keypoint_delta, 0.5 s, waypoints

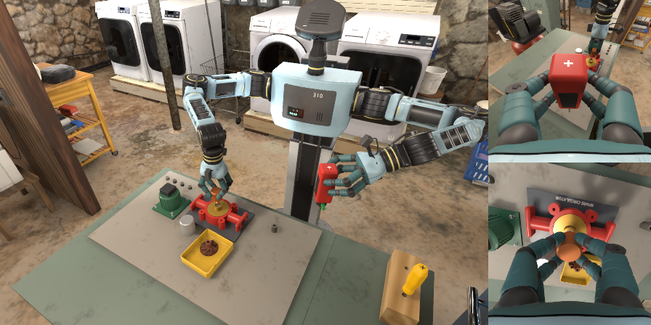R -104 633 680, -1 100 0, 95 1 -32, 11, tips 20 -13 129, 19 14 130, -19 15 130, -19 -16 131. L 211 470 543, -90 44 2, 3 1 100, 35, tips 19 24 130, 19 -27 131, -19 -27 131, -19 24 131. Base. Camera 766, -1 60 80, 100 2 0

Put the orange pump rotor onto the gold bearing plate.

R500512499511501496490501504t499507497i500486494m500484493r500516493 L500499500500500485501501515t500469486i499547472m499546472r499456473 B500500500
